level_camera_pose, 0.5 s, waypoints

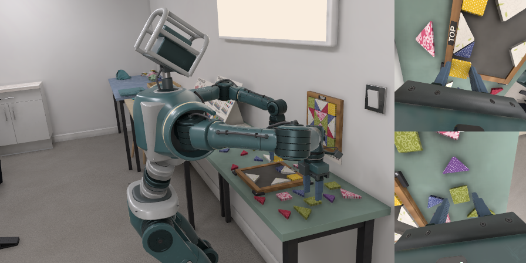R 348 590 1121, 0 100 0, 31 0 -95, 54. L 294 566 1420, -1 100 -1, -96 -1 -28, 43. Base. Camera 628, -2 29 96, 100 8 0
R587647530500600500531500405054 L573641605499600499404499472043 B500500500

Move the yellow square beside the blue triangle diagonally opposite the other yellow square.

L563639602500600500430499429034
